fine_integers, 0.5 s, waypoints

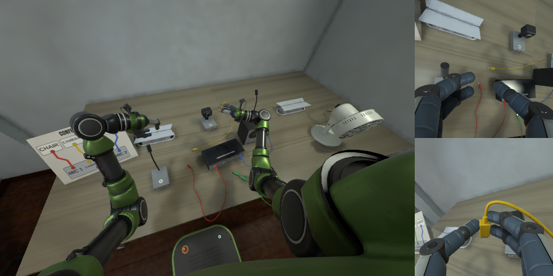R 720 -298 1026, 84 52 -17, 43 -82 -38, 9, tips 0 -13 144, 12 11 146, -12 14 146. L 567 94 1112, 44 -28 -86, 5 -94 33, 26, tips 0 22 146, 12 -21 146, -12 -21 147. Base. Camera 107 -23 1562, 60 -18 -78, -28 -96 0
71993,-29804,102590,-20234,-1627,-15276,887,0,-1315,14437,1151,1132,14605,-1152,1432,14604,56651,9355,111233,27468,1810,6204,2614,0,2228,14566,1151,-2090,14642,-1152,-2100,14659,0,0,0

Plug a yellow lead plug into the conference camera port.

81673,-26268,87538,-24797,-1918,-18143,0,0,-359,14037,1151,542,14320,-1151,648,14319,56659,9384,111227,27459,1811,6199,2630,0,2269,14575,1152,-2049,14647,-1151,-2079,14654,-4,6,2
